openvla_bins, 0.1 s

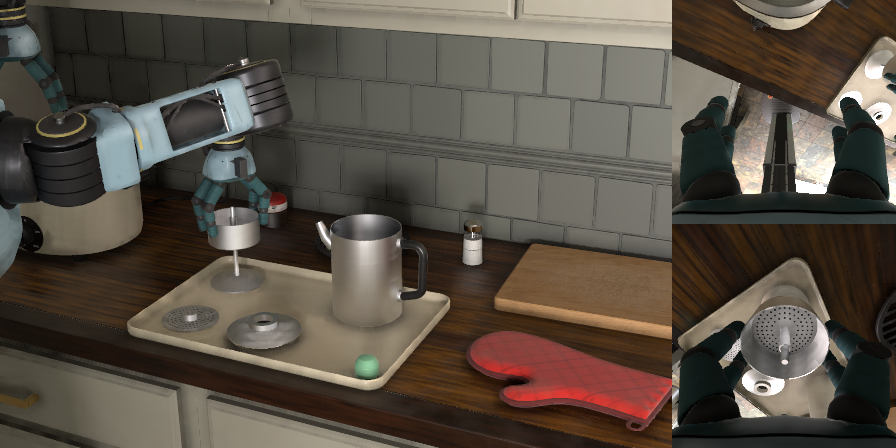R -178 -6 1780, 3 93 36, 83 -22 50, 80, tips 19 -47 131, 19 49 131, -19 49 131, -19 -47 131. L -520 -195 1700, 3 93 37, 100 -1 -5, 112, tips 19 66 131, 19 -66 131, -19 -66 131, -19 66 131. Camera 773, -3 -93 -37

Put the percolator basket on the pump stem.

128 123 126 128 128 128 206 128 125 128 128 131 128 128 131 128 128 125 128 128 128 128 128 128 128 255 128 128 128 128 128 128 128 128 128 128 128 128
